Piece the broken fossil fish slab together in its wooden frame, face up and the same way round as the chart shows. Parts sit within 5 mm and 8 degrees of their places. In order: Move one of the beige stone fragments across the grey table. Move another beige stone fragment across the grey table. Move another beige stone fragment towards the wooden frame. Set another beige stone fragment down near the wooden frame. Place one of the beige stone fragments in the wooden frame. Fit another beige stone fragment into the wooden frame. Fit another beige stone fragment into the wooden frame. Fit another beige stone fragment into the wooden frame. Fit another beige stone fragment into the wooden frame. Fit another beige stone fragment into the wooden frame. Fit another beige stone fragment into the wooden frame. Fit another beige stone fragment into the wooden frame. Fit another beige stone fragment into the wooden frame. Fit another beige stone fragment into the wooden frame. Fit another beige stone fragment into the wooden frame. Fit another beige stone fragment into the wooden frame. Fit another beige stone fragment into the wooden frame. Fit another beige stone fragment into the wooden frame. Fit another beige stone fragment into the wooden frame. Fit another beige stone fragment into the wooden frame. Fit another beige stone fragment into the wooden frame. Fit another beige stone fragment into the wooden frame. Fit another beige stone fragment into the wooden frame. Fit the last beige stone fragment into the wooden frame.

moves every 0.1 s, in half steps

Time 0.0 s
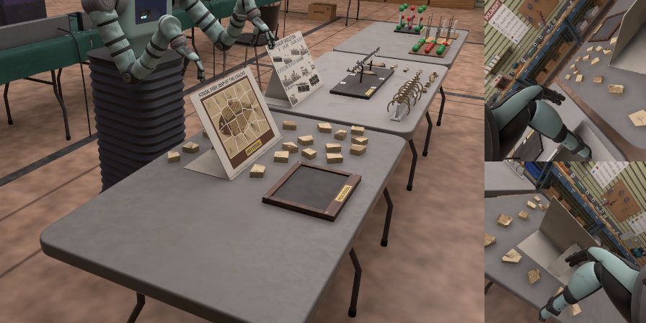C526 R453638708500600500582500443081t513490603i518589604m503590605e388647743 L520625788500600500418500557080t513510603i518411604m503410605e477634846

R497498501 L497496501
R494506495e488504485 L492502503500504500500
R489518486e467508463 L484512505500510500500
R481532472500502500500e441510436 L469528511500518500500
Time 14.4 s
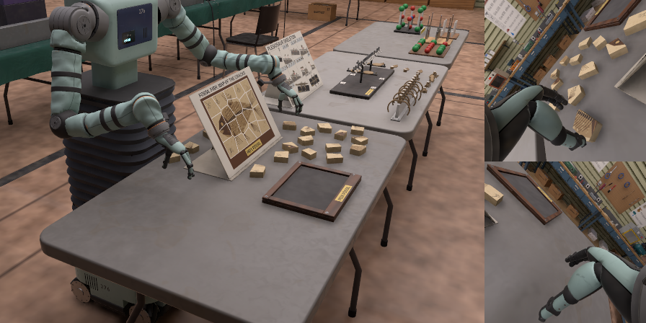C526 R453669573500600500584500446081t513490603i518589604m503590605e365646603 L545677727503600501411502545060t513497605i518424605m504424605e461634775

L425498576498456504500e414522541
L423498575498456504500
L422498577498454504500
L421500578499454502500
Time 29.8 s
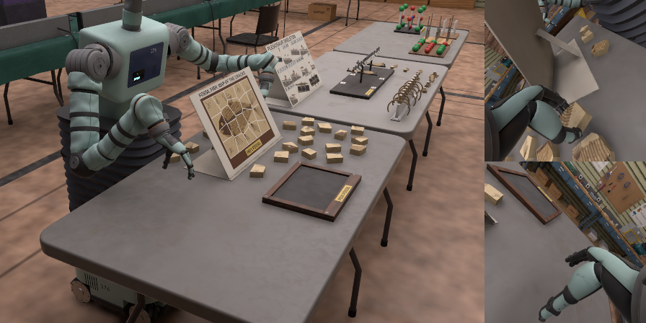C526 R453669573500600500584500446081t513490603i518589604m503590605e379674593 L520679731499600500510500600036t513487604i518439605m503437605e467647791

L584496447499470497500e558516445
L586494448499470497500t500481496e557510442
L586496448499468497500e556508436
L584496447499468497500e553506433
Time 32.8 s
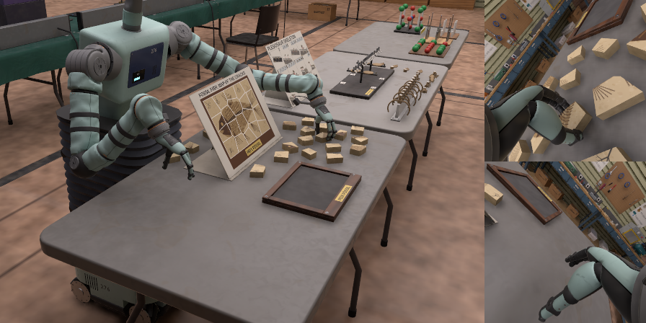C526 R453669573500600500584500446081t513490603i518589604m503590605e379674593 L580691695501600500437501578043t513490605i518435606m503433606e499646743

Lt500504500
hold
hold
hold
L497486501
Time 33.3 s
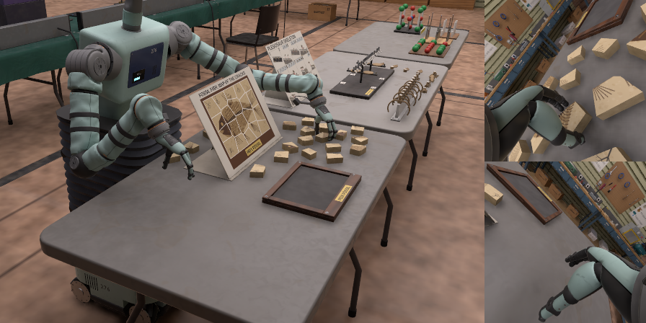C526 R453669573500600500584500446081t513490603i518589604m503590605e379674593 L580691695501600500437501578054t513494605i518428606m503428606e499646743

L494474503500502500500
L481464515500508500500
L466456527500514500500t500503500i500497500m500497500
L445452546499520502500i500496500m500496500
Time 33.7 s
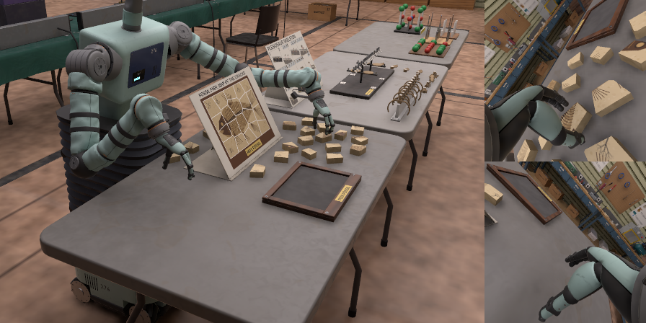C526 R453669573500600500584500446081t513490603i518589604m503590605e379674593 L576684698501600500442501581055t513495605i518427606m503427606e498646749

L428456562499526502500t500503500
L419468569499528502500
L418480570499528502500
L418490570501528503500e453504573
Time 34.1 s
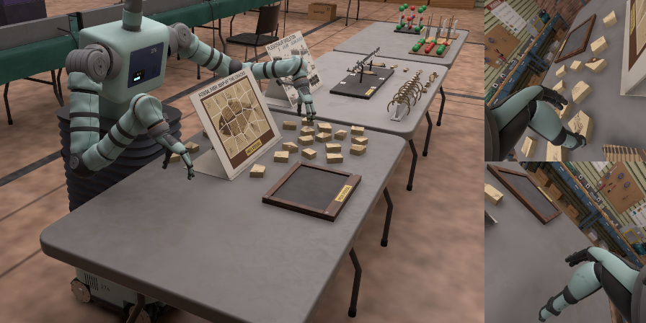C526 R453669573500600500584500446081t513490603i518589604m503590605e379674593 L560677712502600500459501591060t513497605i518424606m503424606e489647768

L417494569501530503500e449504568
L417498569501530503500
L417500569501528503500
L417506569501528503500
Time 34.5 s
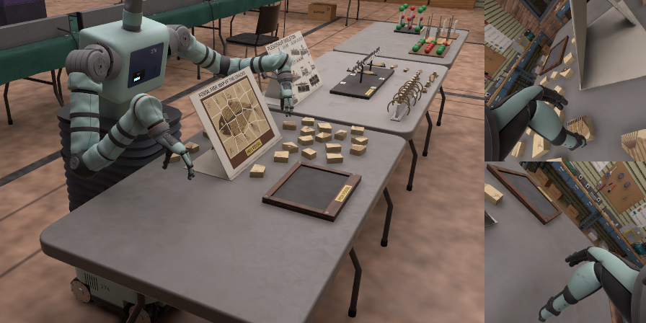C526 R453669573500600500584500446081t513490603i518589604m503590605e379674593 L544677725501600500477500597061t513497605i518424606m503424606e476647784

L418514568501528503500e438498549
L429518558500528504500e447502533
L445520546501528503500
L466518527499522502500
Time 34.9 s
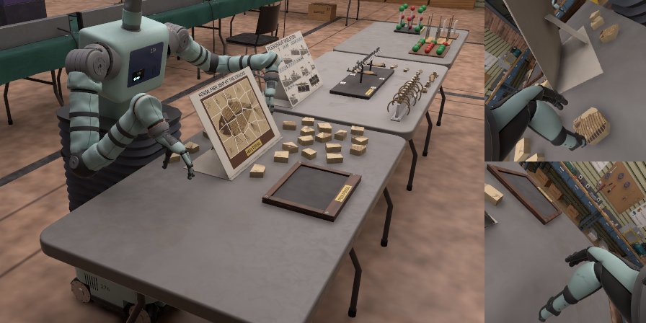C526 R453669573500600500584500446081t513490603i518589604m503590605e379674593 L527681740501600500500500600061t513497605i518424606m503424606e464647793

L483512511499514502500
hold
L497498501502502501500
hold
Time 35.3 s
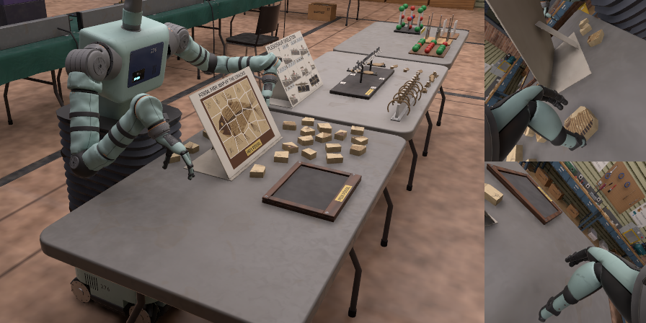C526 R453669573500600500584500446081t513490603i518589604m503590605e379674593 L525683741500600500506500600061t513497605i518424606m503424606e463647793

hold
L497510501
L499524502
L499528502
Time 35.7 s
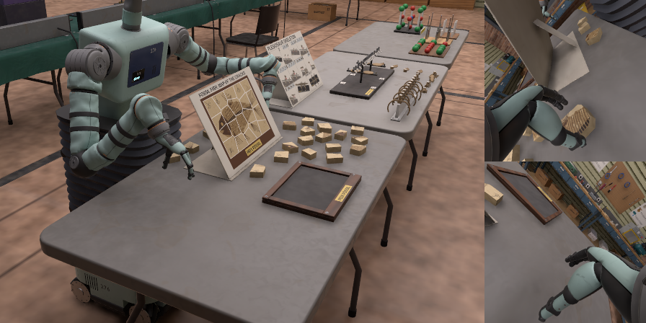C526 R453669573500600500584500446081t513490603i518589604m503590605e379674593 L525686742500600500506500600061t513497605i518424606m503424606e463649792

L498524499t500498500i500501500m501503500
L498514499t500492500i500506500m501508500
Lt500488500i500510500m500512500
L497498501t500489500i500510500m500511500
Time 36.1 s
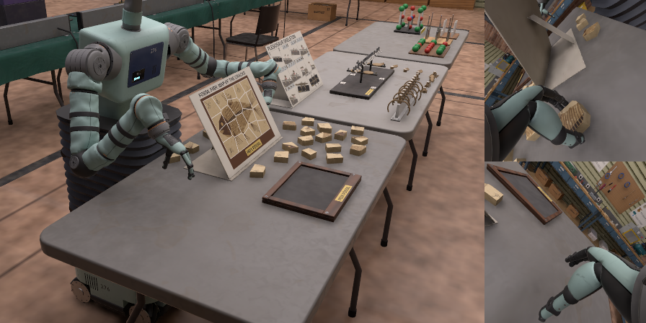C526 R453669573500600500584500446081t513490603i518589604m503590605e379674593 L525690742500600500506500600048t513491605i518429606m504431606e462651791

L497498501t500496500i500508500m500502500
Lt500502500i500502500m500499500
Lt500495499i500504499m500503499
Lt501487498i500507498m500506498
Lt501481497i500511498m500508498
L498496499
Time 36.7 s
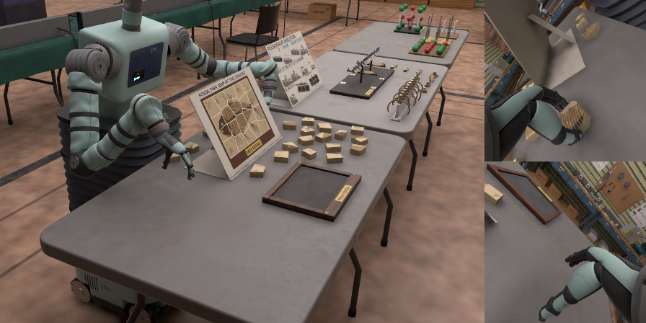C526 R453669573500600500584500446081t513490603i518589604m503590605e379674593 L525690742500600500506500600042t513489604i518434605m503433605e462651791

L498488499t501481497i499512499m500508499
L498476499
L502466501500490500500i499511498
L508458502500478500500
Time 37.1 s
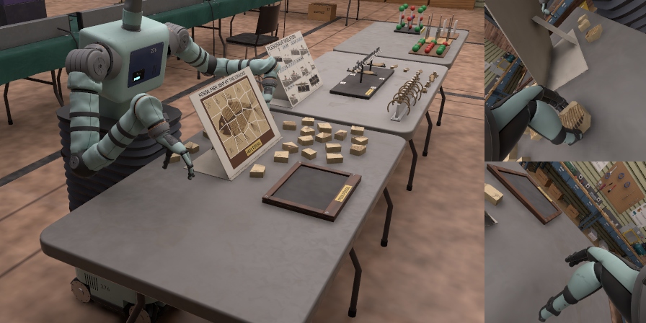C526 R453669573500600500584500446081t513490603i518589604m503590605e379674593 L525686742500600500503500600041t513489604i517435606m503434606e462649792

L515458501500464500500
L523462503500450500500e493498505
L529474504498444499500
L531484505498444499500
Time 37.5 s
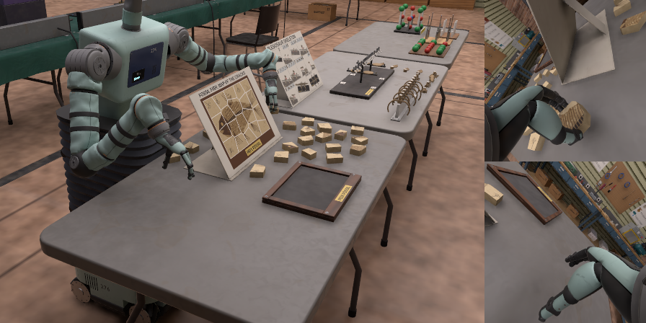C526 R453669573500600500584500446081t513490603i518589604m503590605e379674593 L530680742500600500469500595041t513489604i517435605m503434606e461648794

L531492505500444500500
L531496505500442500500
L532496503501442498500e500514491
L532496503501444498500e505516487
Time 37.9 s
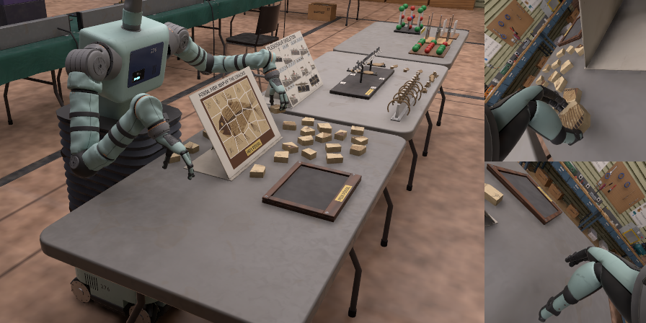C526 R453669573500600500584500446081t513490603i518589604m503590605e379674593 L538679744499600500431499573041t513489604i517435605m503434606e460649794

L531496505501444498500e509512487
L531496505501442498500e515510485
L529502504501442498500e517514480
L529506504501444498500e520518474
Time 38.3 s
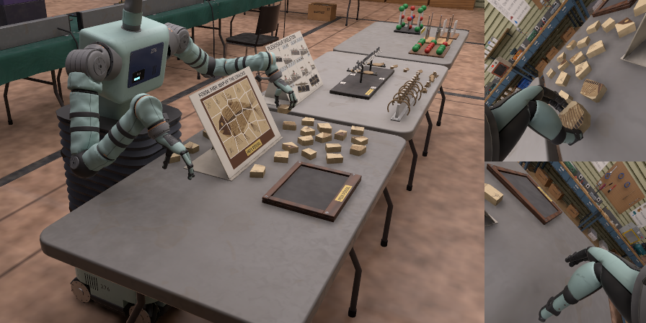C526 R453669573500600500584500446081t513490603i518589604m503590605e379674593 L546679745499600500407500537041t513489604i517435605m503434606e463651790

L528512503500444500500e521522468
L521514502500446500500e518526464
L511510501503458499500
L504506500503472499500
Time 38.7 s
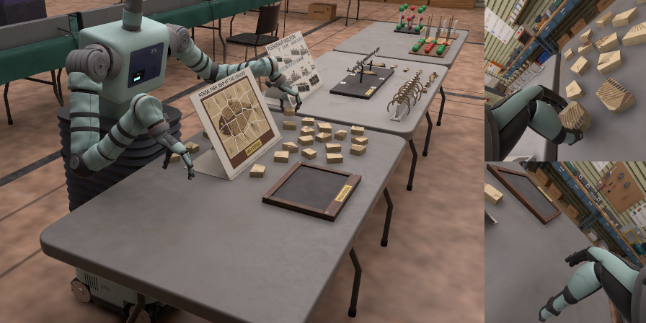C526 R453669573500600500584500446081t513490603i518589604m503590605e379674593 L551683745499600500400499499041t513489604i517435605m503434606e466656784

L500502500501486498500
hold
hold
hold
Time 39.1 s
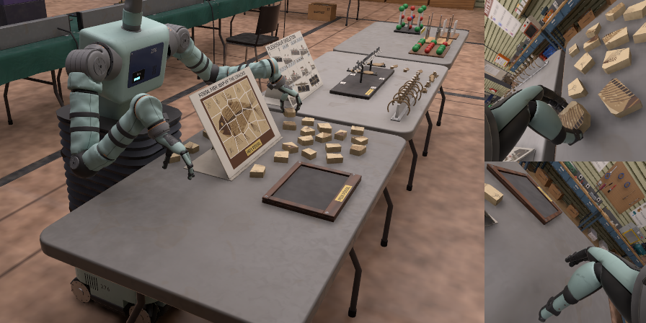C526 R453669573500600500584500446081t513490603i518589604m503590605e379674593 L551683745500600500400500493041t513489604i517435605m503434606e466657783

L499508497502502501500
L501520498503502499500
L501522498
L500520500t500481497i500511498
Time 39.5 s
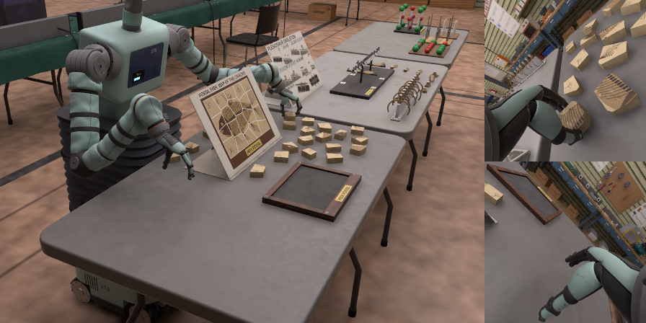C526 R453669573500600500584500446081t513490603i518589604m503590605e379674593 L551688745500600501400500494041t513489604i517435605m503434606e466658782

L497514501500502500500
L497508501t500486498i500508499m500506499
L497502501500500500500t500495500i500503500m500502500
Lt501500500i500499500m500499500
Lt501501500i500499500m500499500
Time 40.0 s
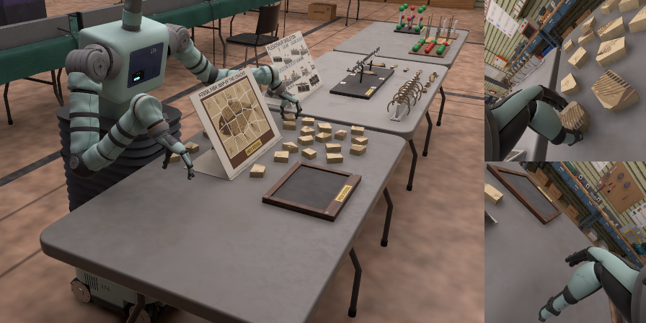C526 R453669573500600500584500446081t513490603i518589604m503590605e379674593 L551690745500600501400500494044t512490605i518434605m503433606e465659782

Lt501502500i500498500m500498500
Lt500502500i500498500m500498500
Lt500505500i500494500m500494500
L498496499t500506500i500493500m500493500
Lt500504500i500494500
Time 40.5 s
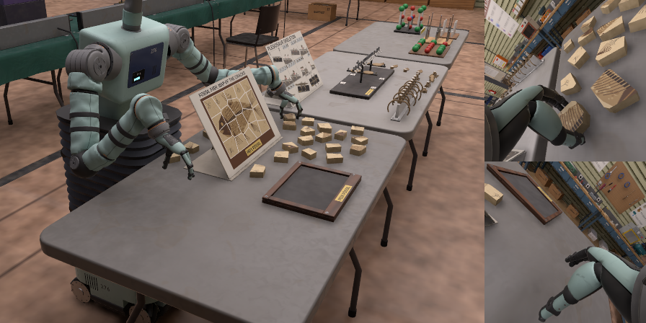C526 R453669573500600500584500446081t513490603i518589604m503590605e379674593 L551691745500600501400500494056t513496605i518427605m503426606e465659782

Lm500497499
hold
hold
L497486501
L496472503
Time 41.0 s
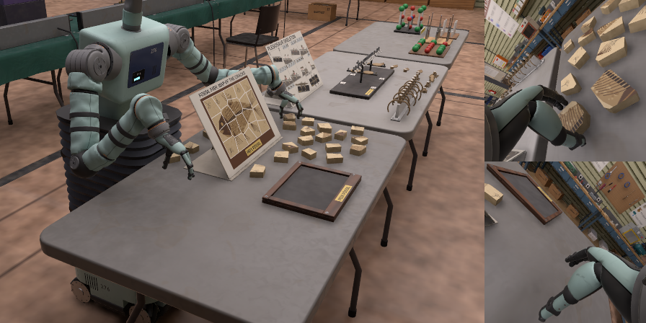C526 R453669573500600500584500446081t513490603i518589604m503590605e379674593 L551690745500600501400500494059t513496605i518425605m503425605e465659782

L491462509500498500500
L479454518500496500500
L462450539500494500500
L447452554500492500500
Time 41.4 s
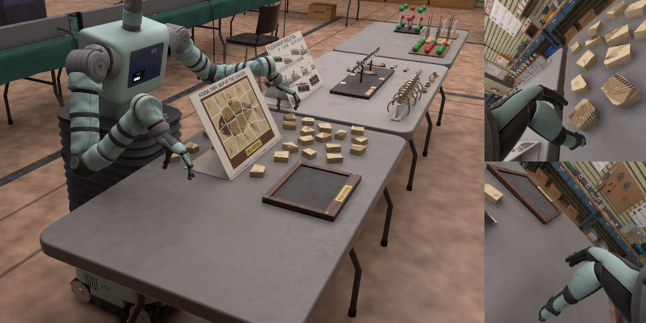C526 R453669573500600500584500446081t513490603i518589604m503590605e379674593 L547681750500600501400500492059t513496605i518425605m503425605e463656787

L438460563500492500500
L435470568500492500500
L435482570499490502500
L433492569499490502500
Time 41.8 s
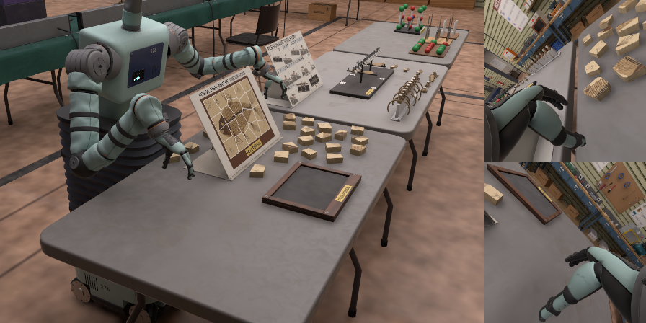C526 R453669573500600500584500446081t513490603i518589604m503590605e379674593 L533674764501600500401501485059t513496605i518425605m503425605e448652796

L436498566500490500500e421498518
L442498560502490501500e429500511
L456498545
L472498528499496502500
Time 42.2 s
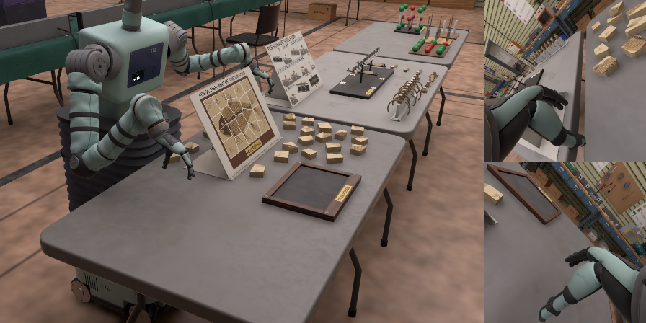C526 R453669573500600500584500446081t513490603i518589604m503590605e379674593 L521674777500600500402501479059t513496605i518425605m503425605e432651799

L486498513
hold
hold
hold
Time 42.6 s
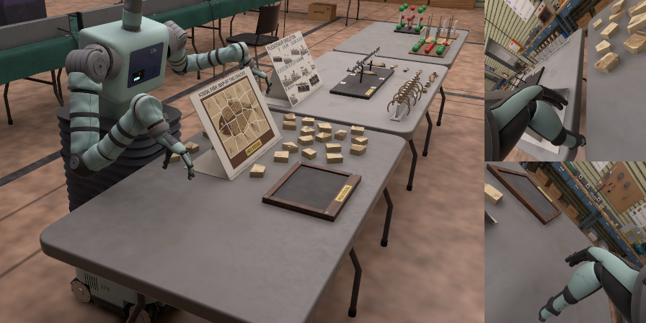C526 R453669573500600500584500446081t513490603i518589604m503590605e379674593 L520674778500600500402500478059t513496605i518425605m503425605e431651799

B500498500
B499493500
B498486500
B498479499
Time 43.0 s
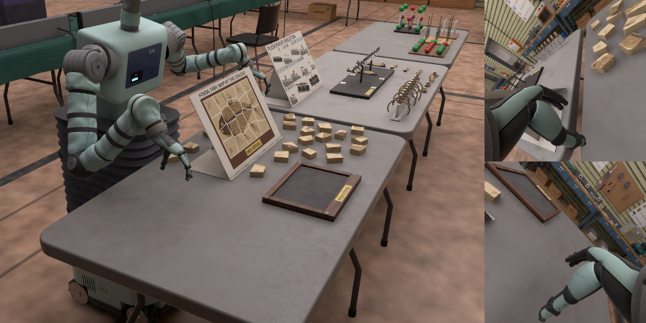C526 R451669570500600500584500446081t513490603i518589604m503590605e377674590 L518675775500600499402500478059t513496605i518425605m503425605e429651797

B497471499
B496464499
B496458500
B495452499
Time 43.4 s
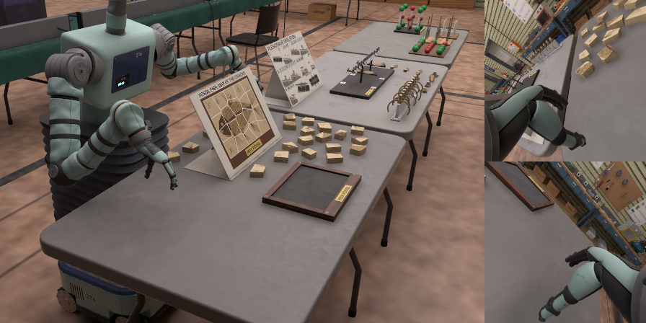C526 R441669555500600500584500446081t513490603i518589604m503590605e368674577 L508674761500600500402500478059t513496605i518425605m503425605e421651784

B494447499
B493442499
B493438499
B493435499
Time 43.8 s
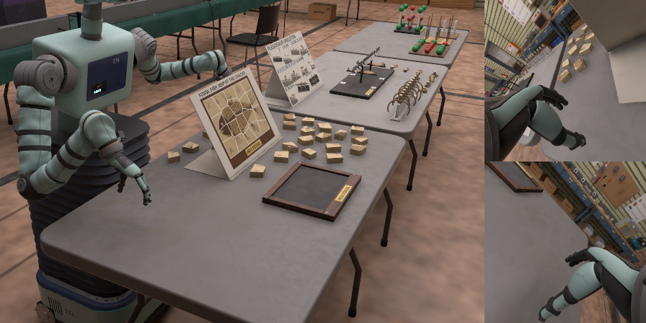C526 R426669533500600500584500446081t513490603i518589604m503590605e354674556 L494674738500600500402500479059t513496605i518425605m503425605e407651763

B493433499
B493431499
B492430499
B492430498
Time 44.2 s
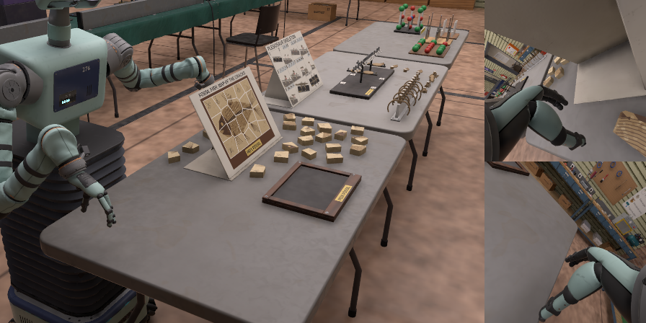C526 R411669511500600500584500445081t513490603i518589604m503590605e337674531 L479674716500600500402500479059t513496605i518425605m503425605e390651737

B492431498
B493432499
B493435499
B493438499
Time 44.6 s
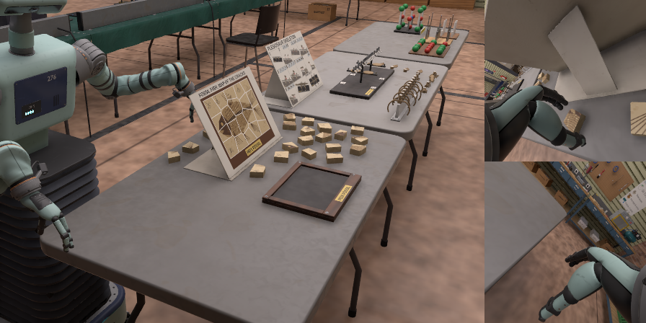C526 R391669482500600500584500445081t513490603i518589604m503590605e319674506 L460674687500600500402500479059t513496605i518425605m503425605e373651712

B494442499
B494446499
B494452499
B495458499
